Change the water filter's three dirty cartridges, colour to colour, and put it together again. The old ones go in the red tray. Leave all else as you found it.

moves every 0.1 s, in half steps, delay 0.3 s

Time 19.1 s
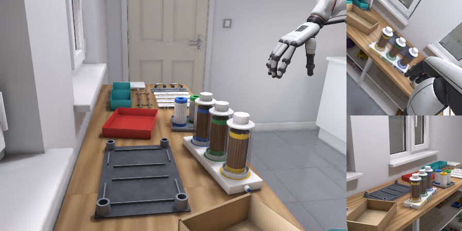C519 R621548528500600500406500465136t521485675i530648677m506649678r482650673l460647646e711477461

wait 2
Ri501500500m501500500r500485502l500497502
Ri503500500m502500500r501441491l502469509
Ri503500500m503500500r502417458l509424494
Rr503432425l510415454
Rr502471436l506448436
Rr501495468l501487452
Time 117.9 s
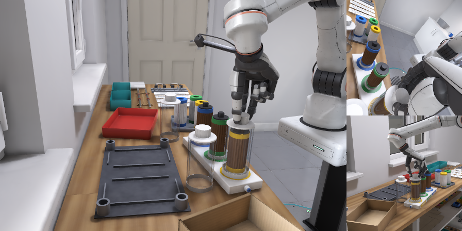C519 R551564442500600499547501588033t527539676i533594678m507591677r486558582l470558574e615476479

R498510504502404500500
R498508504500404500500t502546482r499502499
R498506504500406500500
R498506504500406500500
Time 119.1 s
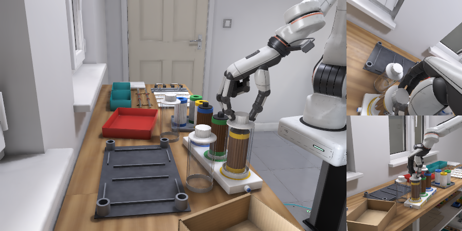C519 R551563443501600501400501507033t525538676i533594678m507592677r485561579l469560572e652462513

R502500502498462500500
R502500500498464500500
R502500500498464500500t504546481
R502500500498464498500
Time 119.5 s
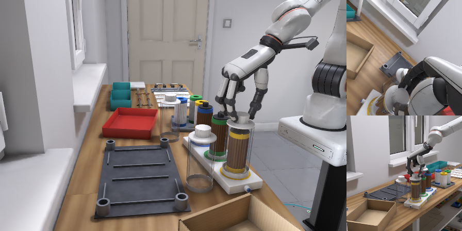C519 R551563443501600501405501468033t525539676i533594678m507592677r485561579l469560572e657462516

R502500500498464498500
R502500500498464498500
R502500500498462498500
R504500500500462500500
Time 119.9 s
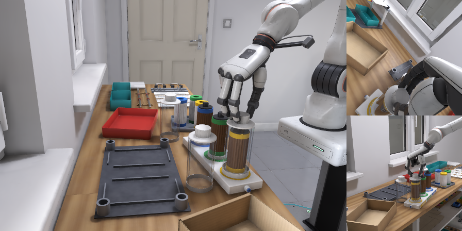C519 R550563443500600501417500444033t526539676i533594678m507592677r485561579l469560572e658462516

R504500500500458500500
R504498498498452498500
R504498500498450498500
R504498500500446498500
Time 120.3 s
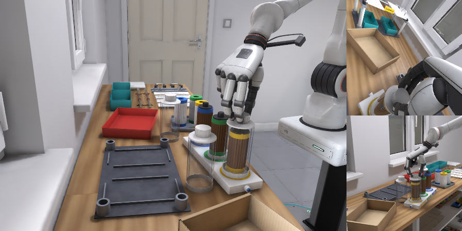C519 R550563443499600501436500423033t526539676i533594678m507592677r485561579l469560572e655462514

R504498500500434498500
R504498500500426496500
R504498500500418496500
R504496500500410496500
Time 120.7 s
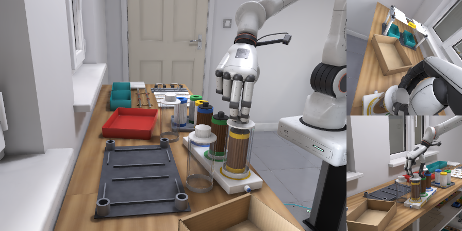C519 R550563443499600501469500405033t526539676i533594678m507592677r485561579l469560572e647462510

R504496502500408496500
R504496502502408498500t505546481i497476492m500478490
R504496502502418498500
R504496502502432496500
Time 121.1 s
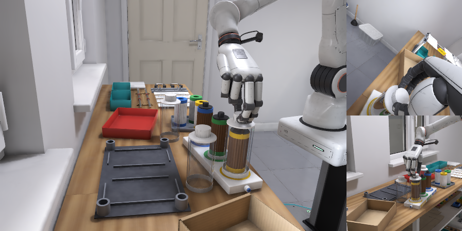C519 R550563443498600500530500404033t526539676i533594678m507592677r485561579l469560572e629465504

R504496502504460496500
R502498504504484498500
R504496504502498498500
hold
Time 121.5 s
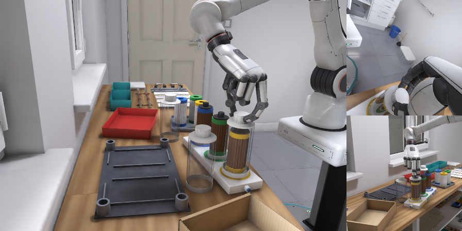C519 R550563442499600499579500439033t527539676i533595678m507591677r485561579l469560572e614471497

Rt502539486i498479494m501482492
Rt501517496i499491498m500492497
Rt500499500i500501500m499500500
R505498506500502500500m499501500
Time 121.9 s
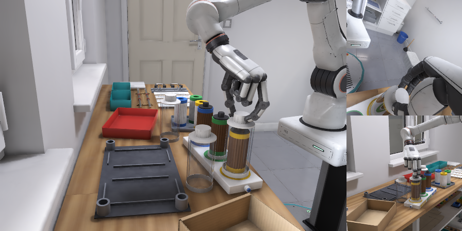C519 R550563442500600500583500445033t527539676i533595678m507591677r485561579l469560572e612472496

R503498506500504500500t501499500i500502500m500502500
Ri500503500m500502500
Rt501497500i500505500m500505500r500500501l500500501
R502500502500502500500t497491500i500510500m501512500r500499502l500500504
